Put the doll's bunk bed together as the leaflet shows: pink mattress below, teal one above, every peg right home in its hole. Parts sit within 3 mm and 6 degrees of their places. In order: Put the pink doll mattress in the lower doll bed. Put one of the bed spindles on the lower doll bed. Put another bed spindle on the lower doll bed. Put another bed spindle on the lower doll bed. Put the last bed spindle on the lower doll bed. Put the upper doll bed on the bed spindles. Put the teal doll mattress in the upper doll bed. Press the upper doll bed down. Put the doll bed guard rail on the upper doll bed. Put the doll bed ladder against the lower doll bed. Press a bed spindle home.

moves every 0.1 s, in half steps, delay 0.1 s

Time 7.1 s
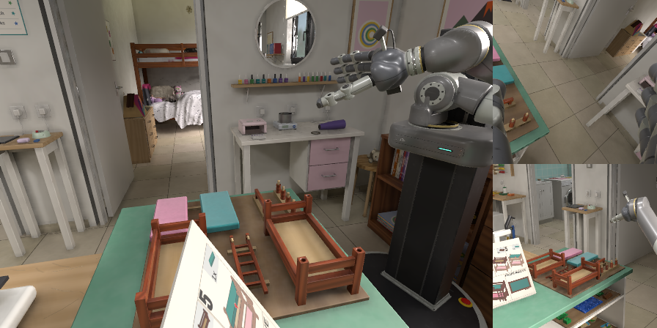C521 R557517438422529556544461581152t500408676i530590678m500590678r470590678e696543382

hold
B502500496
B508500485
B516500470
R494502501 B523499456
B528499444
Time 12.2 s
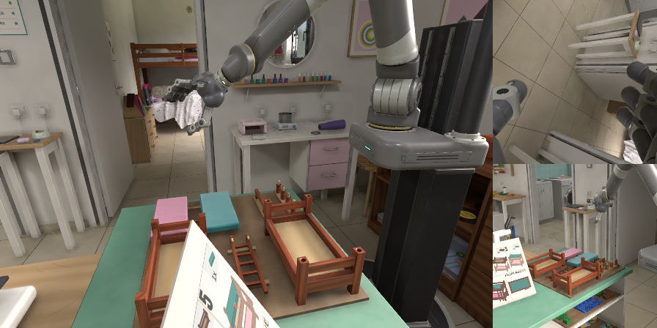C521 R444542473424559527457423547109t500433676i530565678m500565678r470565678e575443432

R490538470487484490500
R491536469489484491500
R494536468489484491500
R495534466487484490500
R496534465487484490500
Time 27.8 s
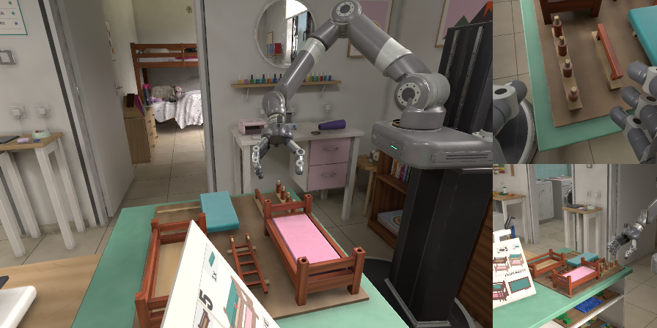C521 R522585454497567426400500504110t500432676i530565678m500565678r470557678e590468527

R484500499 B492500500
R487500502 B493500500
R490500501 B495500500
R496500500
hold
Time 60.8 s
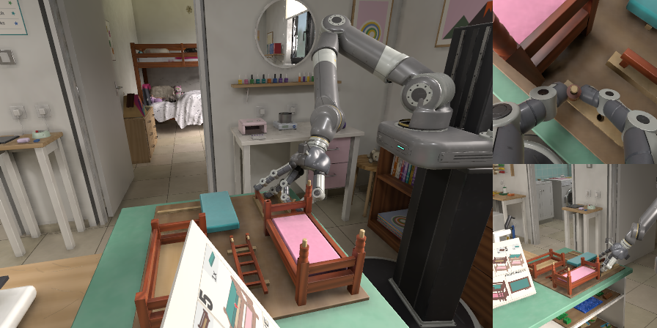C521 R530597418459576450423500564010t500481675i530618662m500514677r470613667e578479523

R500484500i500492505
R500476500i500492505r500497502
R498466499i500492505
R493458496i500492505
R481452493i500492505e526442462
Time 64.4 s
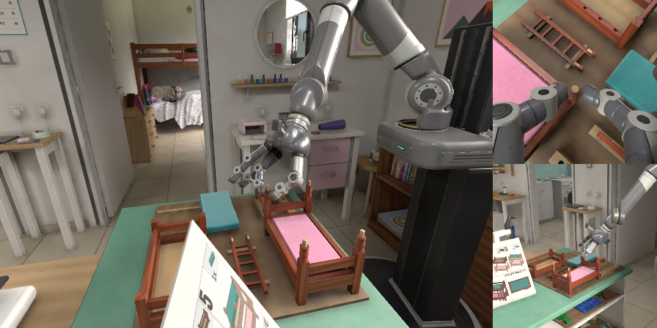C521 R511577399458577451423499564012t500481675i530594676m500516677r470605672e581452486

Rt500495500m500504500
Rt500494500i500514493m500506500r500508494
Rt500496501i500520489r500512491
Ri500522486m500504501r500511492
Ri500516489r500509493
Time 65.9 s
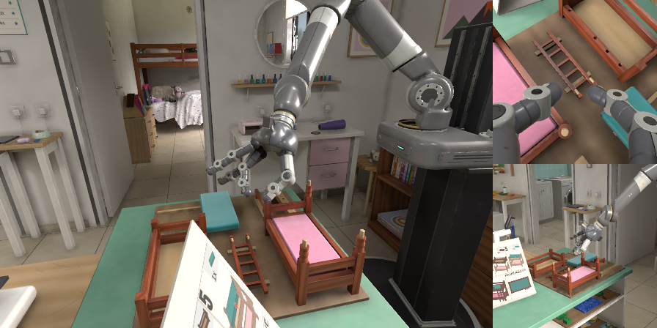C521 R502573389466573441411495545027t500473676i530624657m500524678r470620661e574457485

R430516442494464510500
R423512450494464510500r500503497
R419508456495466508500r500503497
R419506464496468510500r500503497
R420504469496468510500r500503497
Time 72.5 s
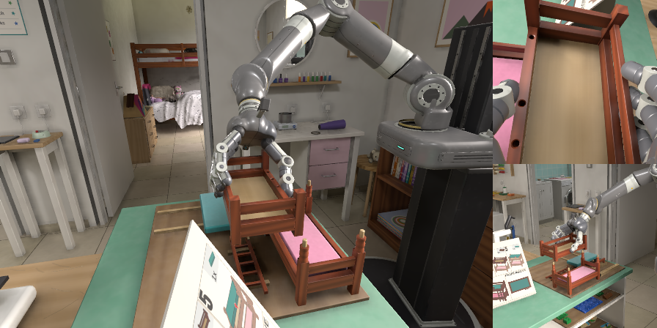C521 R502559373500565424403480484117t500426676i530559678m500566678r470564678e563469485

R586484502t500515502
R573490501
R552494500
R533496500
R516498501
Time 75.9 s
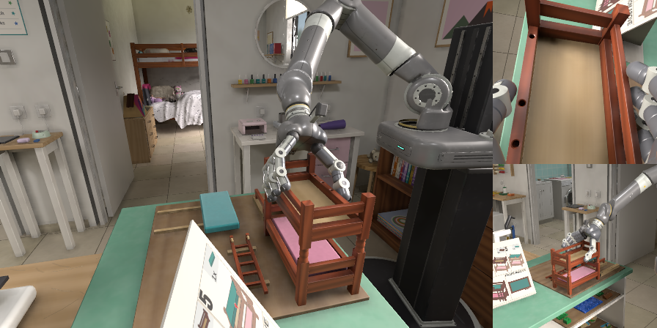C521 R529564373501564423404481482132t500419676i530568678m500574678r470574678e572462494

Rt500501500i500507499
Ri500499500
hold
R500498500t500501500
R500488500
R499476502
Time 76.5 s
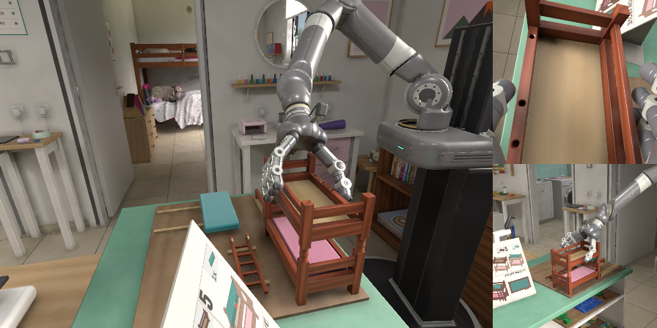C521 R529563373501564424404481482136t500419676i530579678m500578678r470579678e572462494

R493460507
R485448517500498500500
R470448533500496500500
R452458550499494497500
R438472565499492497500e495514523
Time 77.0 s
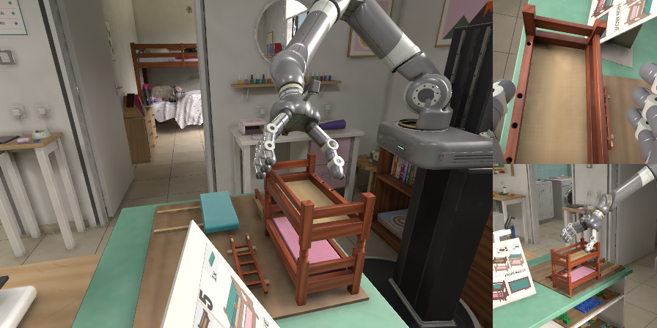C521 R524551378503565424404480480136t500419676i530579678m500578678r470579678e579456494

R427482575501490498500e483526527
R426490577501490498500e476532523
R426496577501490498500
R430512572499492497500
R434532568498494499500
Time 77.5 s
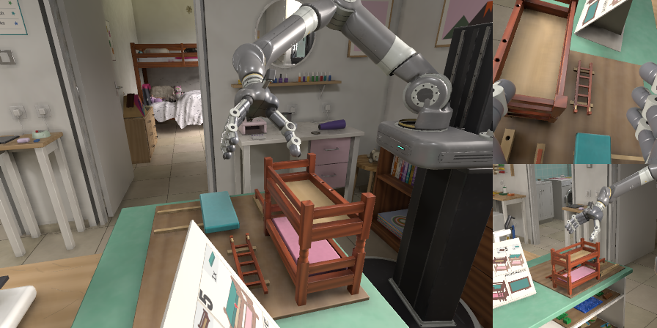C521 R505548399510565425406482472136t500419676i530579678m500578678r470579678e575463500

R439554561500494500500
R442568556502494501500
R443576554499494502500
R443578554499496502500
R443578554502496501500
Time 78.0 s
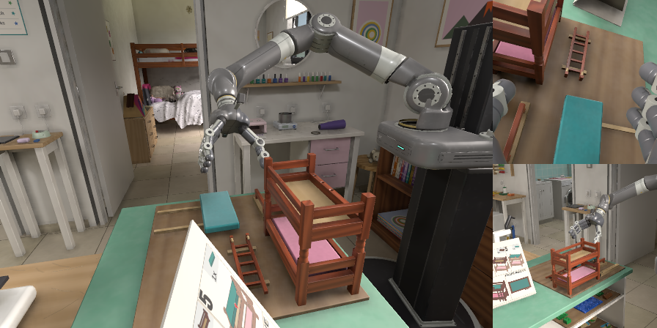C521 R488565415515564425408482466136t500419676i530579678m500578678r470579678e563480504

R445576551502496501500
R449570548499496502500
R456560544
R468544532
R479526518502498501500
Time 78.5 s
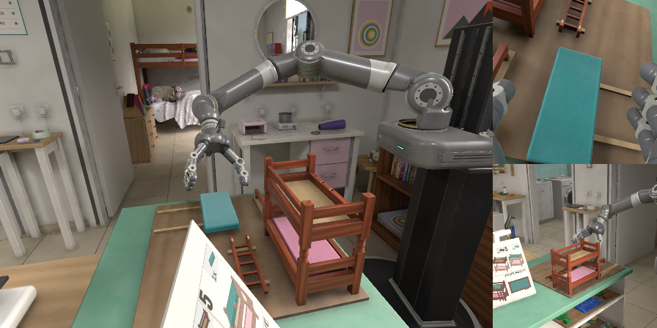C521 R474583429517564425409481463136t500419676i530579678m500578678r470579678e552501502

R490512508
hold
hold
hold
R500506496t500503500i500496500m500496500r500496500
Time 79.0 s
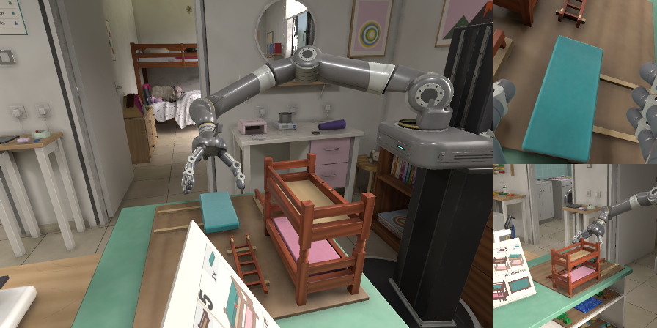C521 R473586430518564426410481462136t500419676i530579678m500578678r470579678e550506501

R503512492t500512500i500487500m500488500r500488500
R505522489i500487500m500488500r500487500
R504530486t500510500i500494500m500495500r500494500
R503534488t500500501i500499500m500499500
R504536490t500501502i500496501m500496501r500497501
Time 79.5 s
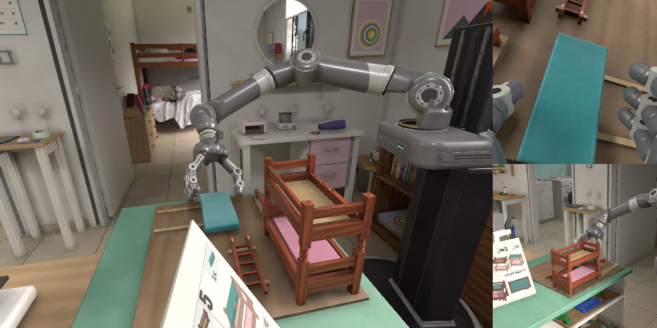C521 R473591427518564426410481462114t500430676i530568678m500568678r470567678e550508500

R503530495t500497500i500498500m500498500r500498500
R501522498t500504499m500498500
R497514501t500507500i500497500m500497500r500497500
R500510500t500515501i500492501m500492501r500492501
Rt500501500i500499500m500499500r500499500
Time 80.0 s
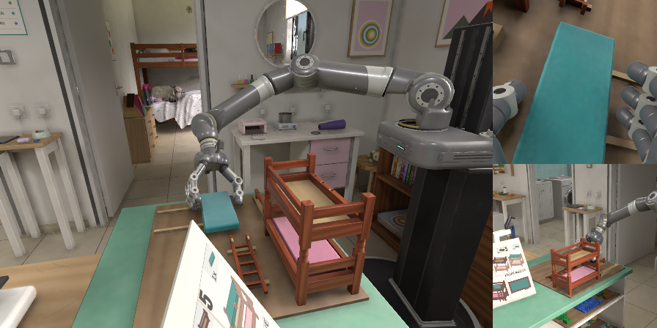C521 R474598427518564426409481462109t500432676i530565678m500564678r470565678e549512499

Ri500502500m500502500r500502500
hold
hold
Rt500506500r500490500
Ri500501500r500486501
Rt500506500r500486501
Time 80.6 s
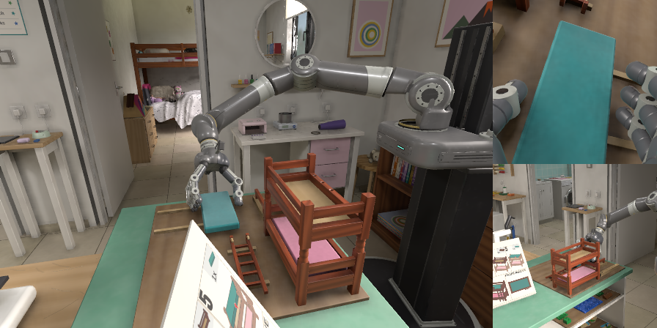C521 R474598426518564426409481462108t500433676i530565678m500565678r470564678e549512499

Rr500487500
Rr500487500
Rr500487499
Rt500503499r500487499
Rt500506499r500487499
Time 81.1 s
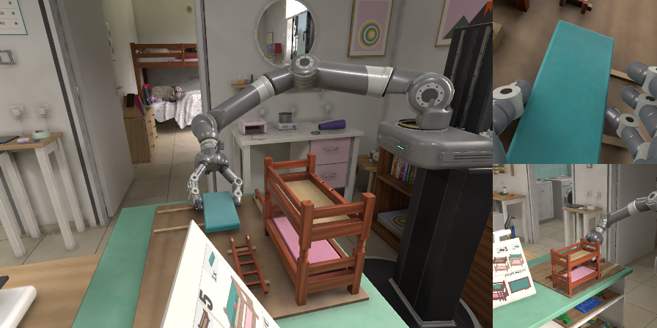C521 R474598426518564426409481462104t500437676i530565678m500565678r470547679e549512499

Rt500509499r500487499
Rt500511499r500487498
Rt500514499
Rt500515500
hold
R500494500
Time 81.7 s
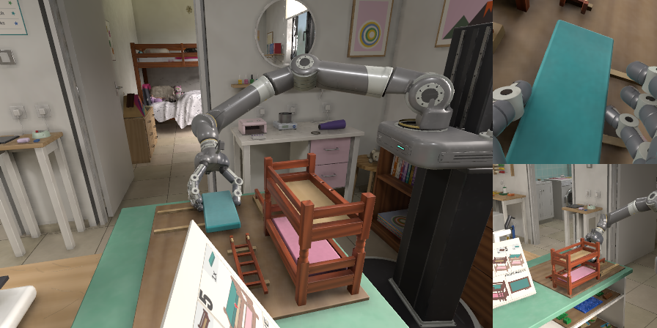C521 R474598426518564426409481462102t500439675i530565678m500565678r470547679e549512500

R500486500
R502472497
R505458492
R511440483
R516426475498498499500
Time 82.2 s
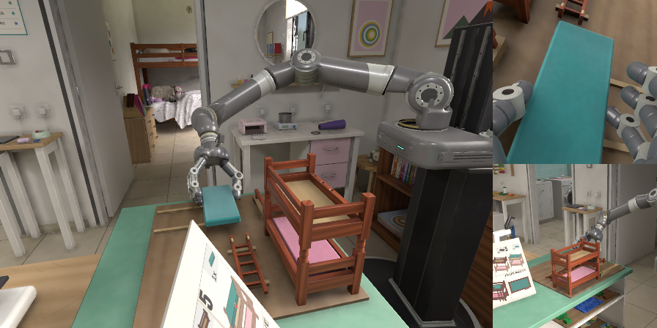C521 R475591425518564426409481462101t500440675i530565678m500565678r470548679e550508500

R520416468e516448501
R524410461e519442500
R525408459499498497500
R525408459
R525410459
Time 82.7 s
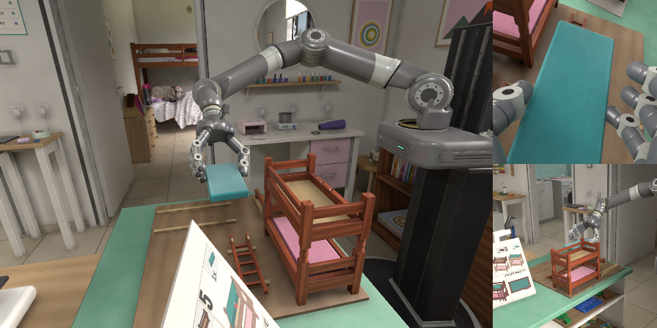C521 R481567415519564425410482461101t500440675i530565678m500565678r470548679e555492499

R528410459498498499500
R536420457
R546434456
R561454455498500499500
R572472456
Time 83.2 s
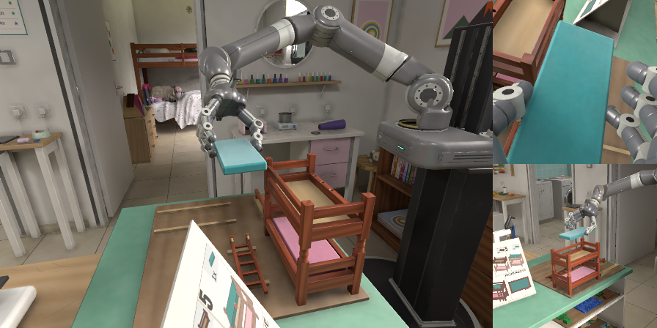C521 R491546403520563425410482461101t500440675i530565678m500565678r470548679e562476496

R583486453
R589494452499500502500e542456508
R592496454e543458506
R592496454502500501500e542460500
R591498453502500501500e538462495
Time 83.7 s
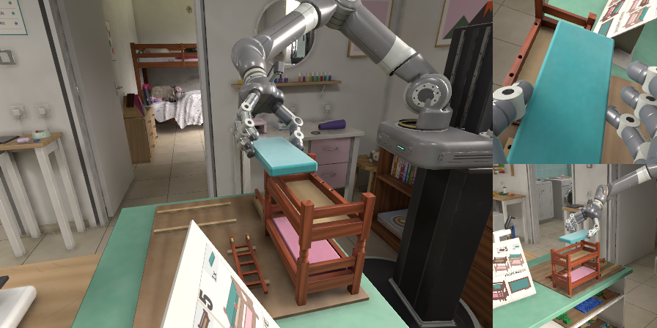C521 R515543390519563425410481462101t500440675i530565678m500565678r470548679e574463497

R587500455e536466492
R573502463499500502500
R555502473
R534502483
R517504492
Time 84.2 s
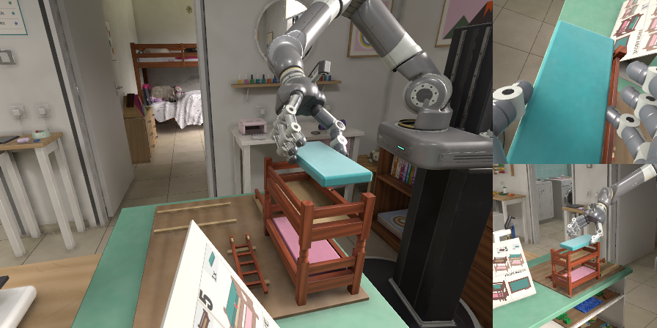C521 R535543380517564425410480462101t500440675i530565678m500565678r470548679e583454496

R507504497500498500500
hold
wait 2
R500502500
R503508499
R504520500
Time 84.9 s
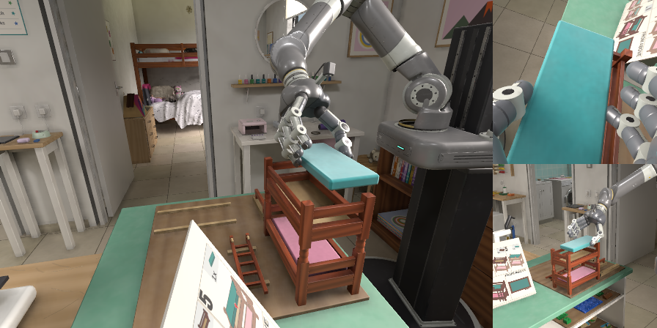C521 R536544380518564425410480461101t500440675i530565678m500565678r470548679e583454495

R504530500
R503536502
R502536501
R500530500
R500524500
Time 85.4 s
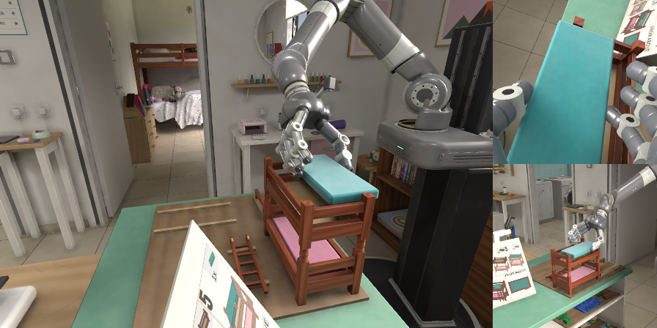C521 R537552380518564425410480461101t500440675i530565678m500565678r470548679e579458497

R499520502
R500518500
R500514500
R500508500
hold
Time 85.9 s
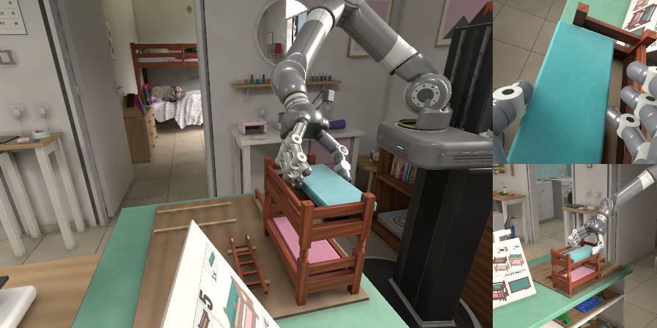C521 R537558379518564425410480461101t500440675i530565678m500565678r470548679e576461497

hold
Rt500490500r500510500
Rt500487499r500513500
Rt500485498r500514500
Rt500489499r500509499
Rt500498501r500500499
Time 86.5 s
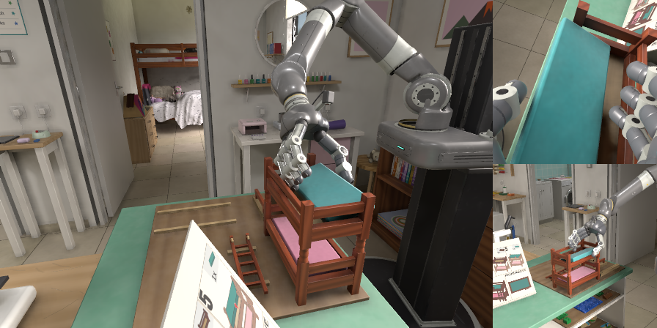C521 R537558379518564425410480461111t500430675i530565678m500565678r470558679e576461497

Rt500504501r500497499
Rr500494499
Rt500504501r500496500
Rr500499500
hold
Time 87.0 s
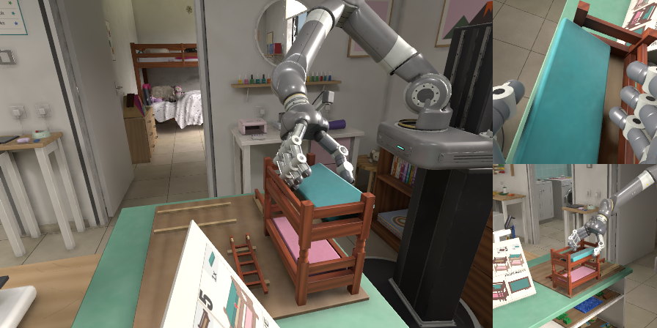C521 R537558379518564425410480461111t500431675i530565678m500565678r470555678e576461497

hold
R503496499497500505500r500501500
R504492498497500512500
R500484496497500517500
R494482491496500518500
R480486490495500516500
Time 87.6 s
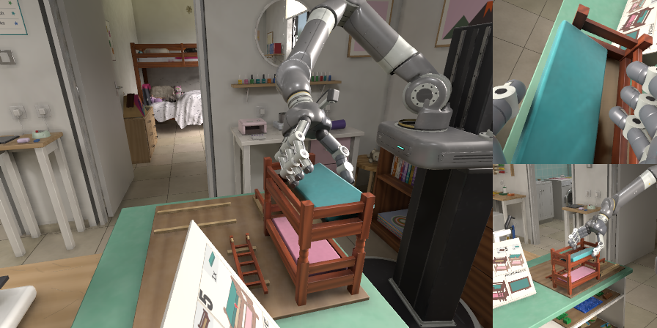C521 R537556379513564424412472462110t500431676i530565678m500565678r470556678e578460499

R467492489497500512500
R461494490497500508500
R468496492499500506500
R473500495r500504500
R482500496499502502500r500502500
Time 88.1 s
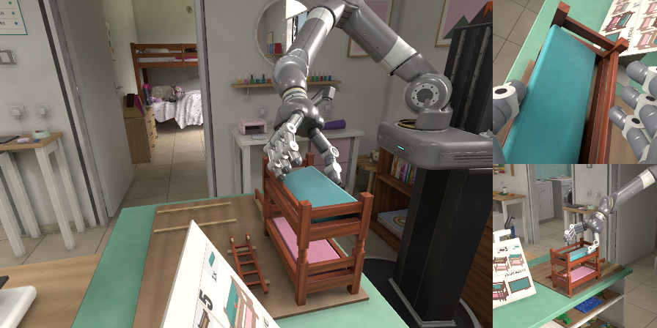C521 R529554376506563422416462462110t500431676i530565678m500565678r470556678e576461499

R488500497499502502500r500501500
R494500499501500503500
R502498501r500499500
R506496501
R510496504
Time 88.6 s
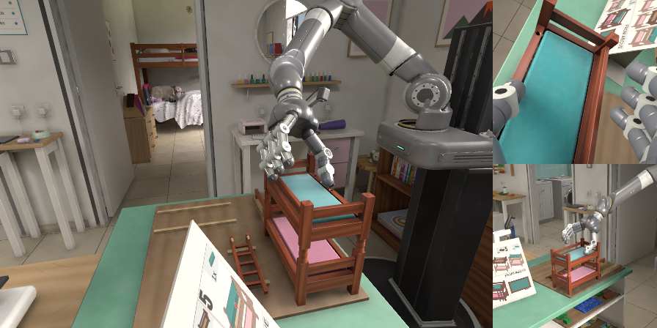C521 R526554376505563422416460463110t500431676i530565678m500565678r470557678e575462498

R511498502
hold
hold
hold
R499492502
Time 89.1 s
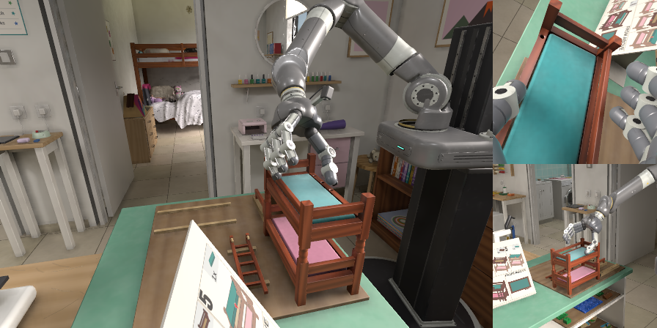C521 R528554376505563422416460463110t500431676i530565678m500565678r470557678e576461498

R497480505
R488470516498502499500
R476466527499506497500
R461468547500508496500
R454474563501510494500
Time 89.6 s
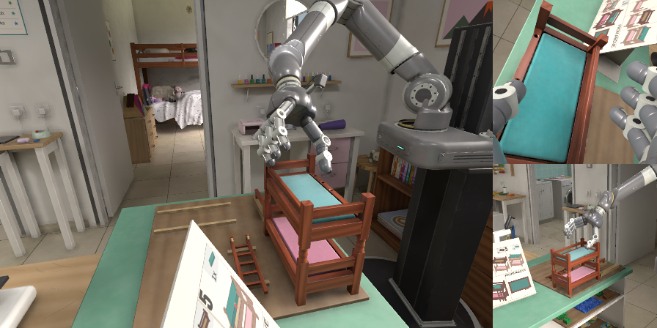C521 R524547381503563422415461465110t500431676i530565678m500565678r470557678e580458499

R454486577503512492500
R459500585502512489500
R469518584502512489500
R475536581502514489500
R485556573504514490500
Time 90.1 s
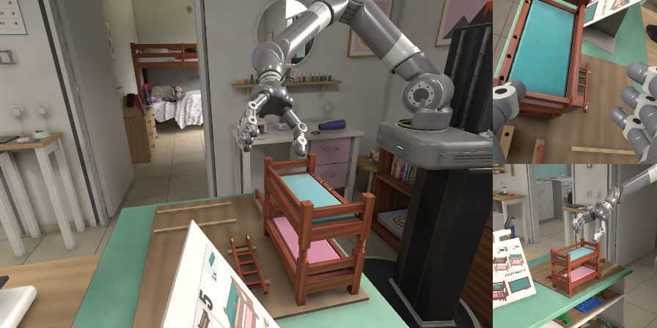C521 R513547402499564423408469475110t500431676i530565678m500565678r470557678e585458506

R491570567504512490500
R493578564504512490500
R496582563503514492500
R497582562503514492500
R497580562504512490500
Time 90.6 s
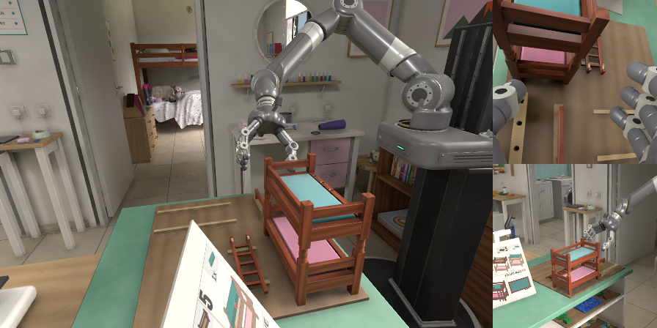C521 R511567421496566425403478487110t500431676i530565678m500565678r470557678e584465514

R496574556503512492500
R496562547503510495500
R499542532503506495500
R498526518502504497500
R499512509
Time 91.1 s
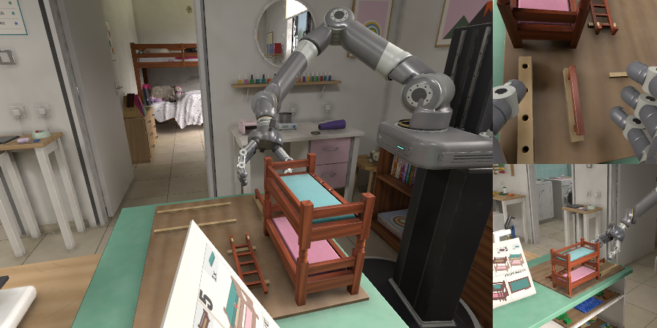C521 R509584433494567426401485495110t500431676i530565678m500565678r470557678e581474521

hold
hold
hold
Ri500501500r500501500
Rt500496501i500509500m500504501r500510501
Rt500492502i500524497m500512501r500530498
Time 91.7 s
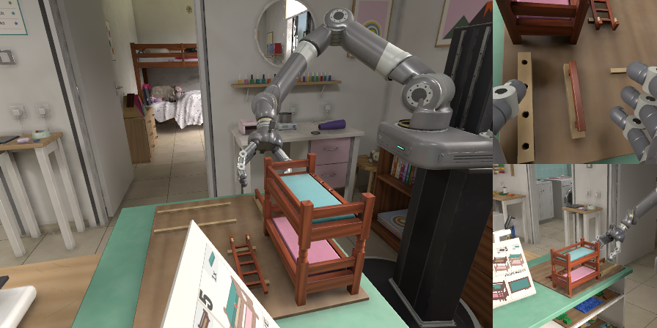C521 R509585434493568427401485495110t500431676i530565678m500565678r470557678e580474521

Rt500483501i500544488m500520500r500544493
Rt500479499i500545483m500521499r500553482
Rt500484499i500532485r500535485
Rt500490498i500516490r500521488
Rt500496499i500509493r500511491
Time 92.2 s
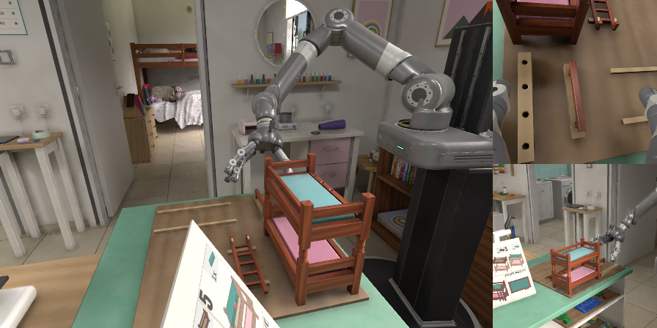C521 R509585434493568427401485495152t500411677i530615664m500589678r470613666e580474521

Rt500499499i500506495
Rt500497497m500502498
Rt500497498m500495501
Rt500520508m500486505
Rt500521508m500486505
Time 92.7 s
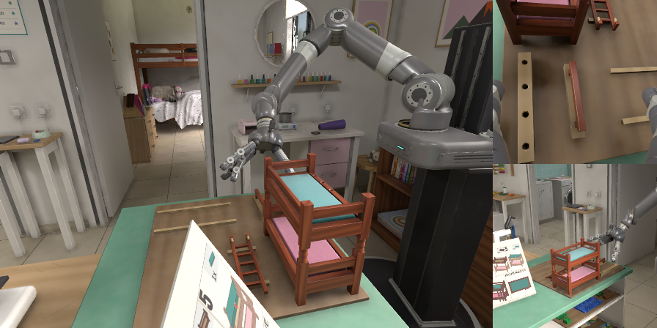C521 R509585434493568427401485495152t500406674i530625657m500590677r470619662e580474521

Rt500521508m500486504
Rt500514504m500486503r500506495
Rt500510502m500486503
Rm500486502
Rt500506501m500486502
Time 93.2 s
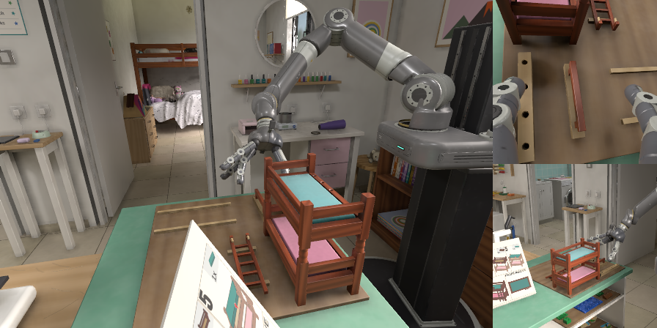C521 R509585434493568427401485495117t500429683i530625657m500569684r470622659e580474521

Rt500507500m500486501
Rt500507500m500486500
Rt500506500
Rt500507500m500492500
Rt500493495m500521496
